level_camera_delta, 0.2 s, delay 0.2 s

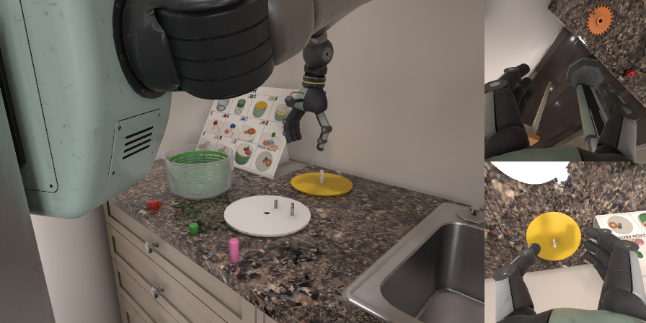R 171 238 921, -9 99 8, -69 -12 72, 71, tips 0 -50 145, 23 39 146, 0 39 146, -23 39 146. L -490 177 914, -2 100 0, 98 2 -20, 109, tips 0 64 145, 23 -63 147, 0 -62 147, -23 -63 147. Base. Camera 386, -1 31 95, 100 2 0

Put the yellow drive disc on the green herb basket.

R556561517504515501470t500516500i500485500m500485500r500485500 L500500500500500500501t500500500i500500500m500499500r500499500 B500500500
